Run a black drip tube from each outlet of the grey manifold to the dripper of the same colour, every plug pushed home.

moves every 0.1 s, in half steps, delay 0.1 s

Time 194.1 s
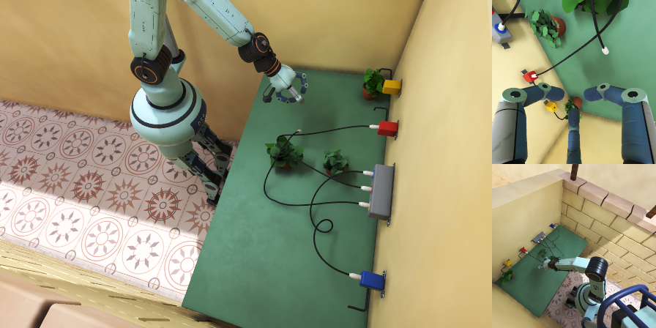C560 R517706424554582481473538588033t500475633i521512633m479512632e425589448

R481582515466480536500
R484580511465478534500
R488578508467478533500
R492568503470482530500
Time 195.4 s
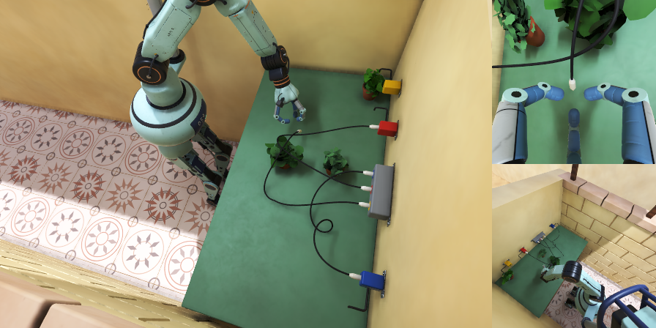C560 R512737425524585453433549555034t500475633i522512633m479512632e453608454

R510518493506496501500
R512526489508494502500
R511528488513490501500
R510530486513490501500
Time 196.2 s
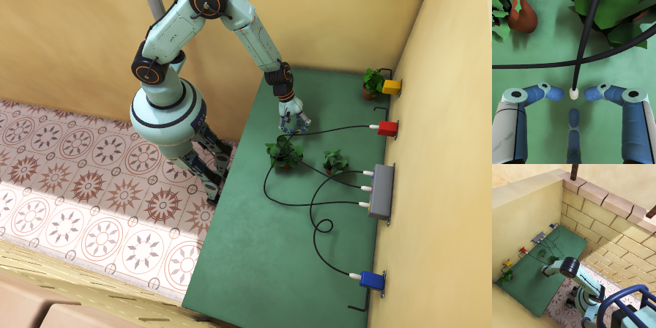C560 R516748420526591468426541554034t500475633i522512633m479512632e458614446

R504512492501500502500
R502508496
hold
R500500500
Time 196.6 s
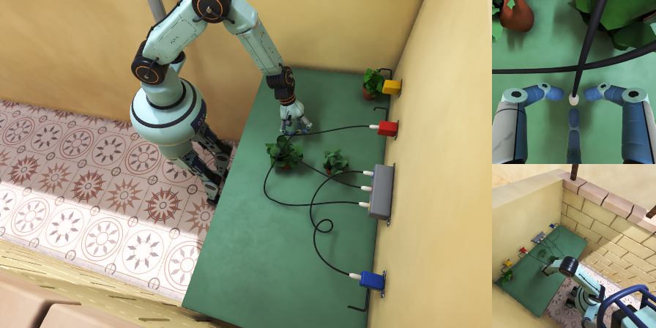C560 R517750419526591468426540554034t500475633i522512633m479512632e459615445

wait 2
Rt500506500i496498500m504498500
hold
Ri496498500m504498500
Rt500503500i496497500m504497500
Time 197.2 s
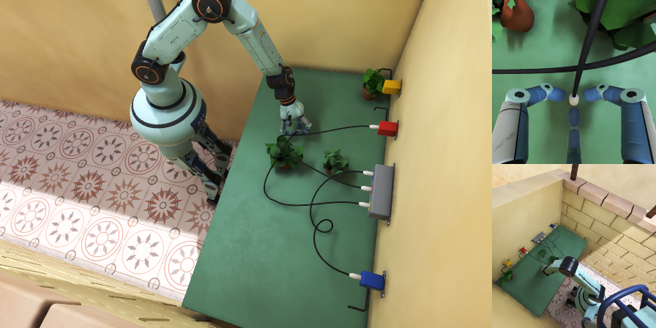C560 R517750419526591468426540554027t500480633i519511633m481511633e459615445

Rt500503500i496497500m504497500
Rt500503500i496498500m504498500
Rt500504500i495498500m504498500
Rt500504500i495498500m504498500
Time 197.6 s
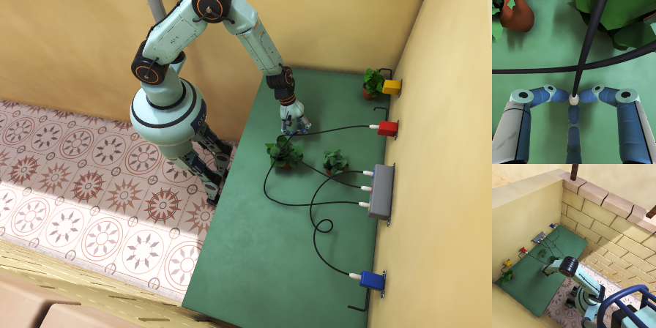C560 R517750419526591468426540554017t500484633i514508633m486508633e459615445

Rt500500499i499499499m501499499
Rt500502498i497497497m503498497
Rt500502497i497497496
Rt500504498m504498498
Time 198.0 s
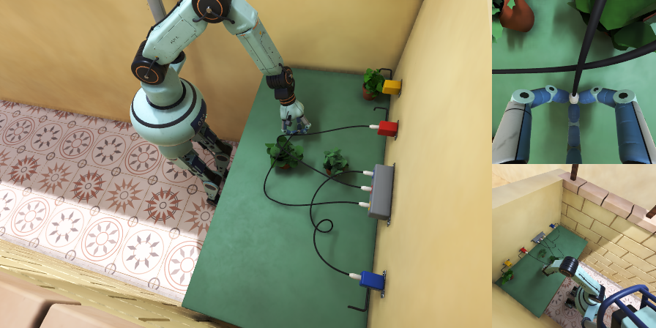C560 R517750419526591468426540554014t500484633i513508633m488507632e459615445

Ri497497498m504498498
hold
hold
Ri496496498
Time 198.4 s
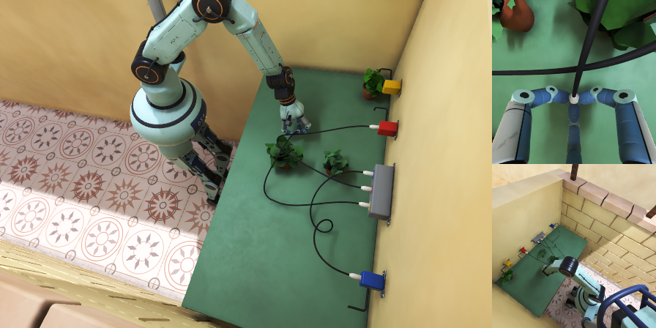C560 R517750419526591468426540554013t500485632i512508632m488507632e459615445

R500496500
R500494500m504497497
R500490500
R500486500
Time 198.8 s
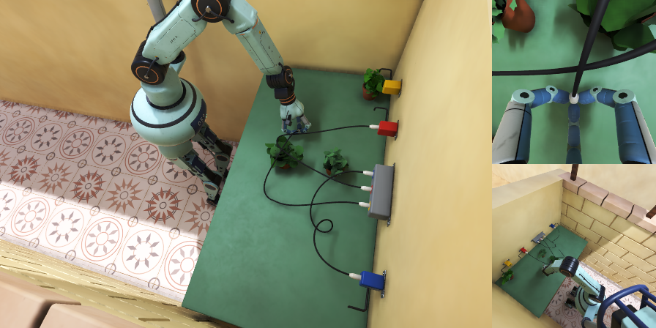C560 R517749419526591468426540554013t500485633i512507632m488507632e459615445

R500486500
hold
hold
hold
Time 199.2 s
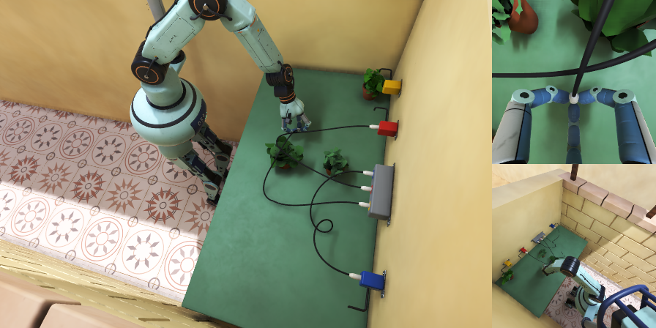C560 R517747419526591468426540554013t500485633i512507632m488507632e458613445

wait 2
R500488500t500504498i496495497m505497496
R501476502m506497496
R499464503502504499500
R499454506503506498500i495495497
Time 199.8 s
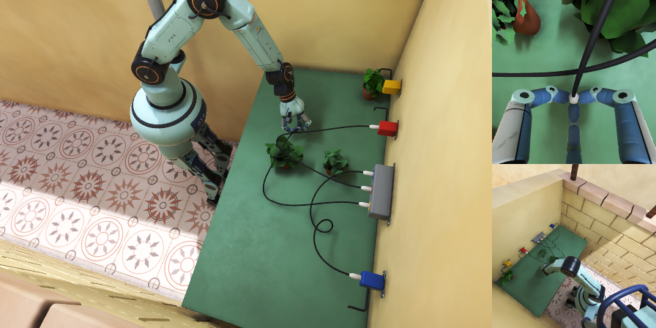C560 R517744419526591468426540554012t500485633i512507632m488507632e456612446

R499446506509512496500
R501440504513518494500
R499438503514522493500
R499438506516524491500
